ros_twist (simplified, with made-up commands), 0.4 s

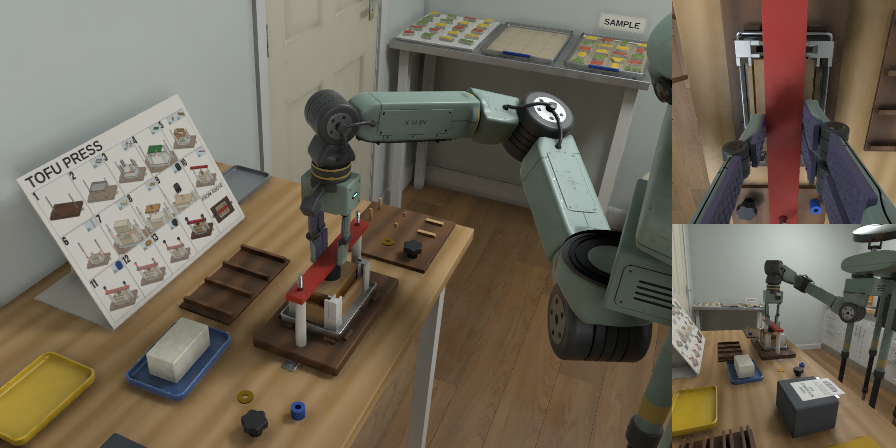R 660 -49 142, 0 0 -100, 100 1 0, 30. Base. Camera 234 796 802, 37 -76 -54, -89 -45 1

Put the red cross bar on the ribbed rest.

twist: {linear: {x: 0.000, y: 0.000, z: 0.010}, angular: {x: 0.00, y: 0.00, z: 0.00}}
gripper: {position: 0.018}
cmd_vel: {linear: {x: 0.000, y: 0.000}, angular: {z: 0.000}}
